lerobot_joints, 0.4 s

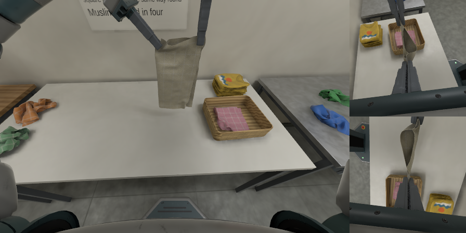R joints 131 17 -110 74 -49 97 -39, 613 -90 432, -5 1 -100, 100 2 -5, 2. L joints 109 36 -80 88 128 -78 -32, 609 61 421, -3 -64 -77, -100 1 3, 2. Torso joints 653. Base. Head 0 49. Camera 134 0 575, 66 0 -75, 0 -100 0
{"right_j1.pos": 131.3, "right_j2.pos": 17.3, "right_j3.pos": -110.0, "right_j4.pos": 73.6, "right_j5.pos": -48.7, "right_j6.pos": 97.2, "right_j7.pos": -39.4, "right_grip.pos": 2, "left_j1.pos": 108.7, "left_j2.pos": 36.3, "left_j3.pos": -79.6, "left_j4.pos": 88.4, "left_j5.pos": 128.2, "left_j6.pos": -78.1, "left_j7.pos": -31.5, "left_grip.pos": 1, "t1.pos": 653.1, "forward.pos": 0.0, "left.pos": 0.0, "turn_left.pos": 0.0, "pan.pos": 0.0, "tilt.pos": 48.7}

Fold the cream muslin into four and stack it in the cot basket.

{"right_j1.pos": 131.9, "right_j2.pos": 15.7, "right_j3.pos": -109.5, "right_j4.pos": 68.8, "right_j5.pos": -48.1, "right_j6.pos": 101.5, "right_j7.pos": -41.3, "right_grip.pos": 4, "left_j1.pos": 110.1, "left_j2.pos": 34.4, "left_j3.pos": -78.6, "left_j4.pos": 84.4, "left_j5.pos": 129.9, "left_j6.pos": -81.1, "left_j7.pos": -30.5, "left_grip.pos": 0, "t1.pos": 653.1, "forward.pos": 0.0, "left.pos": 0.1, "turn_left.pos": 0.0, "pan.pos": 0.0, "tilt.pos": 48.6}
